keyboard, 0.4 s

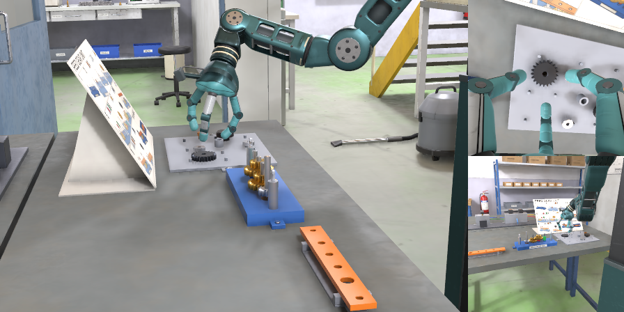R -67 355 1434, -23 97 3, 18 1 98, 65, tips 0 -41 152, 35 20 152, -35 20 152. Camera 429, -1 28 96, 100 2 0

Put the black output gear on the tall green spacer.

> a11 f34 w1 k1 q3 l12
